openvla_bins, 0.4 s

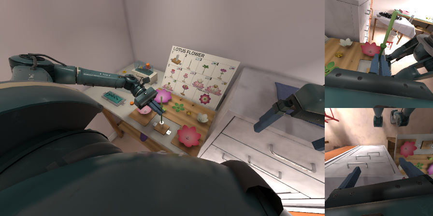R 296 64 254, 0 65 76, -93 -28 25, 110. L -8 18 507, 72 68 -9, -62 59 -51, 5. Base. Head 34 49. Camera 536, 0 -65 -76

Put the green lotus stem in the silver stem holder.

128 128 128 128 128 128 255 128 131 131 128 128 128 0 128 128 128 128 128
